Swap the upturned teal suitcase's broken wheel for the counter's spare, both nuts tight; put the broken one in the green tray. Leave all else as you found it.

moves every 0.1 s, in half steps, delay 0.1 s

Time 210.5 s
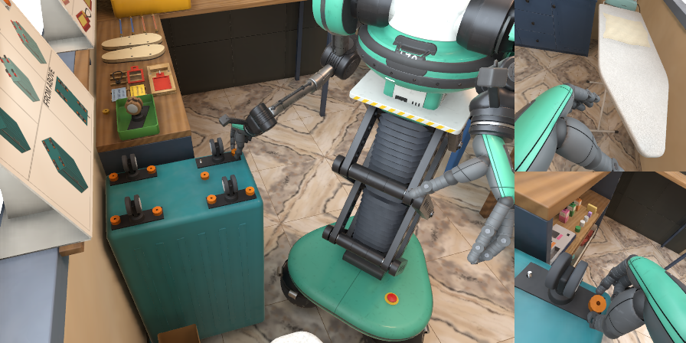C543 R477707499476597491462500592017t513523624i515566625m507544566r491540559l478541553e558649535 L563614346433571477449479584096t515512623i521394624m504394625r487393622l472396602e663596369

R496500504500370500500t501501500i500503500m500500502r500500502l500500502e452364644
R496498502498386500500t503506500i500498500m499499508r500500507l501498506
R498496498498430498500t502506500i500497500
hold
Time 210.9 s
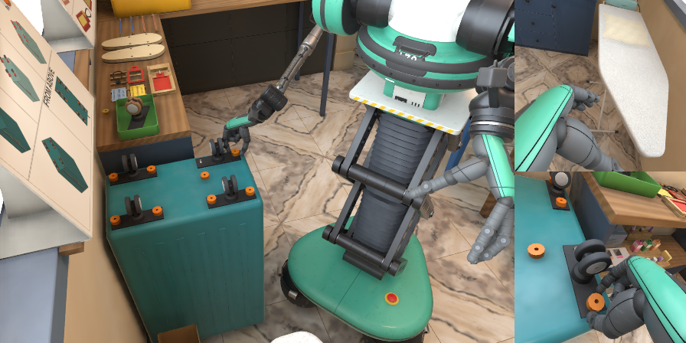C543 R477707499491597477406500535015t514525624i515567625m506543571r491540563l479540557e550624563 L563614346434571477449479584096t515512623i521394624m504394625r487393622l472396602e663596369

Rt501504500i500496500
R498498500498502502500t501499500i500496500
hold
R500500502500516500500t500504499i500498499
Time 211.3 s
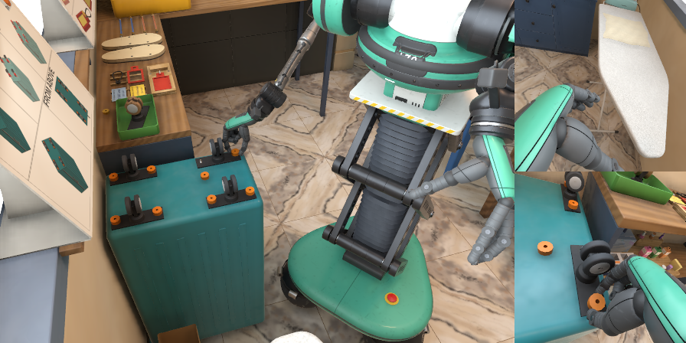C543 R477706499492597476405500531012t515526624i515564625m506543574r491540566l479539559e548621565 L563614345433571477449479583096t515512623i521394624m504394625r487393622l472396602e663596369

R502500502500560500500t501510498i501493498m500500498r499500499l500500499e540566452
R502500498500602500500t501515496i502489496m500500497r500500497l500500497
R504500494500624500500t502516496i502489497m500500497e531624381
R502500494500628500500m500500497r500500497e479606383
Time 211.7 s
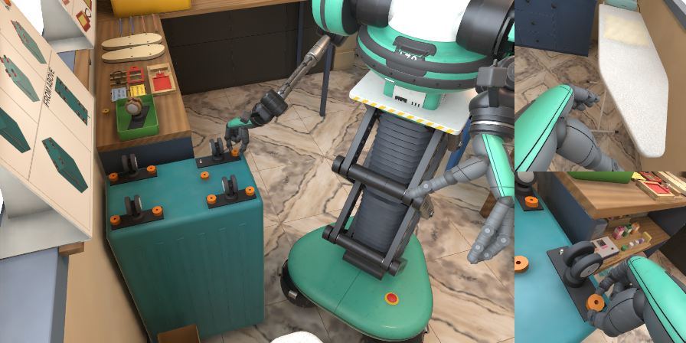C543 R477707499482597481430501571010t513527624i516561624m506543572r490540564l479539557e555632556 L563614346433571477449479583096t515512623i521394624m504394625r487393622l472396602e663596369

R500498494502628500500m500500497r500500497l501501498e445586390
R496498494502622500500i501489496m500500497l501501498e445574384
R496498496502606500500t505514496m500500497r500500497l501501498
R494498496500592502500m500500497r500500497l500500498e502550354
